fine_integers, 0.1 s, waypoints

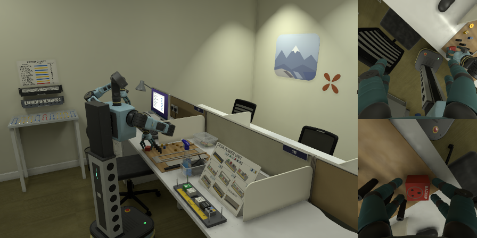R 364 74 790, 12 7 -99, -48 88 0, 55, tips 19 -36 131, 19 36 131, -19 35 131, -19 -35 131. L 309 323 1126, 0 1 -100, 34 -94 0, 112, tips 19 66 131, 19 -66 131, -19 -66 131, -19 66 131. Base. Camera -957 -1637 1672, 68 68 -28, 70 -71 -2
36397,7372,79024,-7500,29147,540,5527,1906,-3577,13103,1857,3569,13071,-1857,3548,13081,-1857,-3539,13070,30940,32328,112626,-30892,-5444,-40,11170,1857,6609,13105,1857,-6607,13105,-1857,-6607,13105,-1857,6612,13102,0,0,0

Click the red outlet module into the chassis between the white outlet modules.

36375,7340,79064,-7612,29093,623,5339,1906,-3285,13104,1857,3284,13072,-1857,3263,13082,-1857,-3253,13072,30953,32258,112640,-30895,-5445,-34,11170,1857,6610,13104,1857,-6607,13105,-1857,-6607,13105,-1857,6614,13101,4,1,-2
